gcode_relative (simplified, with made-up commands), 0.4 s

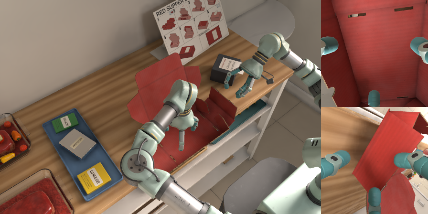R 500 -235 119, 0 71 -70, 1 70 71, 60, tips 0 -43 146, 31 18 145, -31 18 145. L 491 69 93, 0 1 -100, 92 38 0, 100, tips 0 58 147, 50 -29 146, -50 -29 147. Base. Camera 29 513 1058, 50 -38 -78, -62 -79 -1

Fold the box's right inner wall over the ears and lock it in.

T1 G91 G1 X0.3 Y4.5 Z-9.8 A3.6 B0.2 C0.0 S74.1
T1 M100 (thumb) 0.0 -11.1 1.5
T1 M100 (index) 15.1 8.8 3.0
T1 M100 (middle) -15.6 8.5 3.1
T2 G91 G1 X-15.5 Y-2.8 Z2.9 A0.0 B-0.1 C12.6 S100.2
